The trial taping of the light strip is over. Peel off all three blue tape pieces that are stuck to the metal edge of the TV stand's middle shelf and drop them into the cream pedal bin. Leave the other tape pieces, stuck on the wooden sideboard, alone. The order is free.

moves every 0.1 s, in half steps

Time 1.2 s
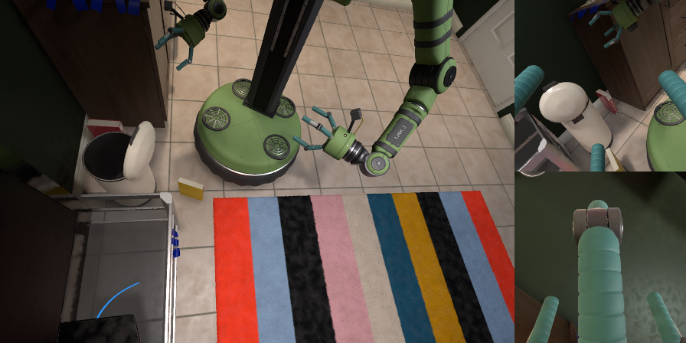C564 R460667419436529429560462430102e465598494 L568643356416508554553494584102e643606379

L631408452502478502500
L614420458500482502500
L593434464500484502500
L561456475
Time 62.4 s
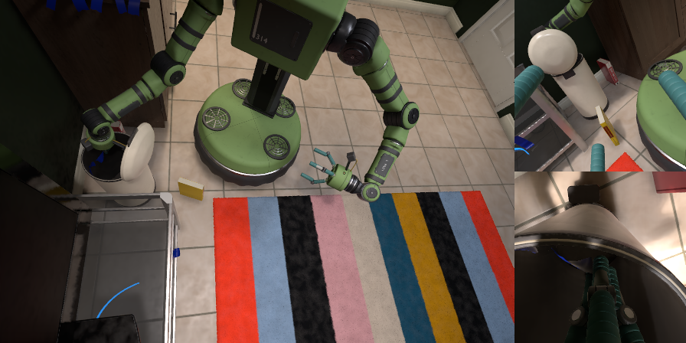C564 R405749369482598506474489596003e465673411 L589692349410507544544495590102e658654382

hold
hold
R494502499500514502500
R488502498495532503500
R480504499493554505500
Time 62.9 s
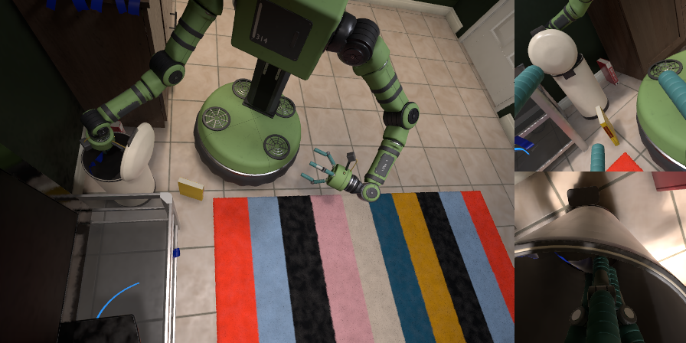C564 R404749368482598507483490598003e464673410 L589692349410507544544495590102e658654382

R476504498489572506500
R476506500487582508500
R478504498484588510500
R484504501484588512500
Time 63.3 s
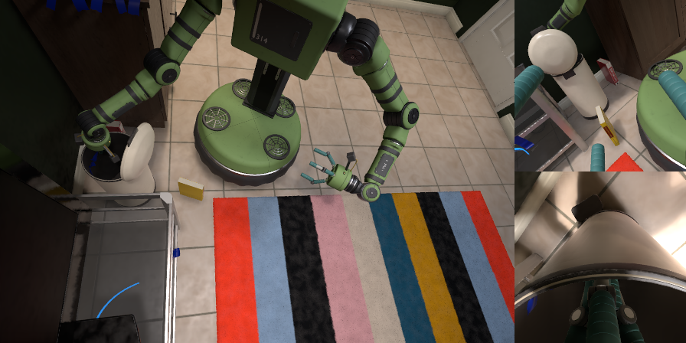C564 R401750368481598508519496598003e461668407 L589692349410507544544495590102e658654382

R489504502484590512500
R493504503484590512500
R495504505484588512500
R495504505484580510500
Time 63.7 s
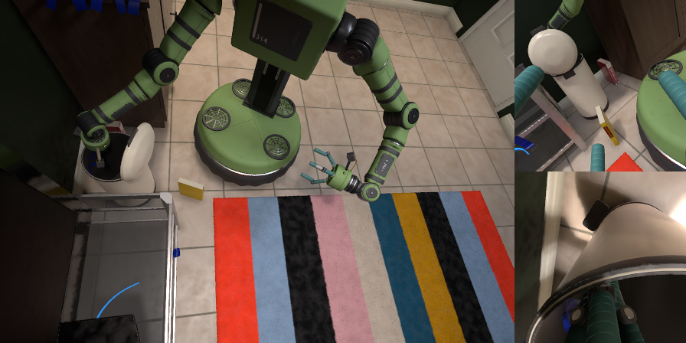C564 R399750369479597509561506579003e460667405 L589692349410507544544495590102e658654382

R495502505487572508500
R495502507489566508500
R494502509491562507500
R494502509491558507500
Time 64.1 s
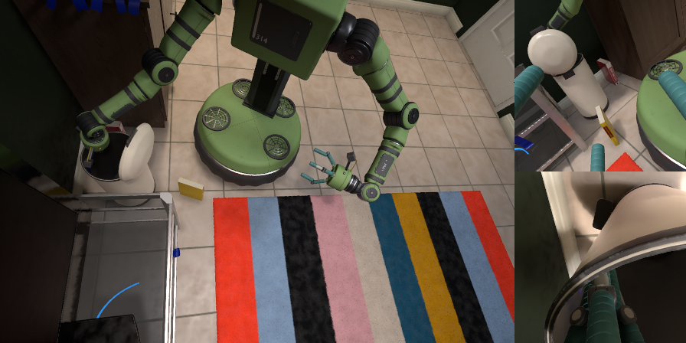C564 R399751369478597509587515548003e460666405 L589692349410507544544495590102e658654382

R494502509491550507500
R497502508495536505500
hold
R505500505
